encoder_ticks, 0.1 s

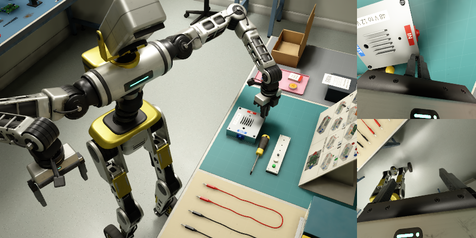R joints 10 111 13 112 119 -103 25, 310 -394 1199, 0 0 -100, 0 -100 0, 110. L joints 32 95 -56 108 86 -66 -167, 313 471 905, 0 0 -100, 5 100 0, 8. Torso joints 468. Base. Camera 936 -515 2005, -54 45 -71, 65 76 -2
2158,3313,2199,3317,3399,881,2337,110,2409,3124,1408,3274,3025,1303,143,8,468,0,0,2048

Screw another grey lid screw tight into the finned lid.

2158,3313,2199,3317,3399,881,2337,110,2409,3124,1408,3274,3025,1303,160,18,468,0,0,2048
